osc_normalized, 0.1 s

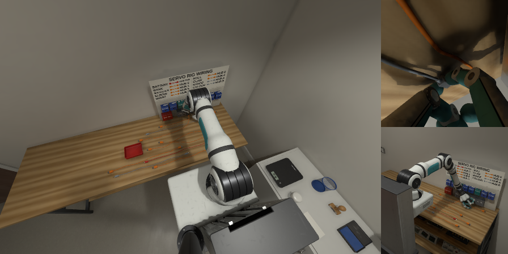R 671 -190 16, 1 -63 -78, -1 -78 63, 38, tips 0 28 100, 13 -3 146, 16 22 108, -15 20 107, -10 -2 144. Camera 10 163 950, 53 -19 -83, -33 -95 0

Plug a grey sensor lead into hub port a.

[0.002, 0.000, 0.030, 0.000, 0.000, 0.000, 0.52, 0.000, 0.000, 0.000, 0.000, 0.000, 0.000, 0.000, 0.000, 0.000, 0.000, 0.000, 0.000, 0.000, 0.000, 0.000]
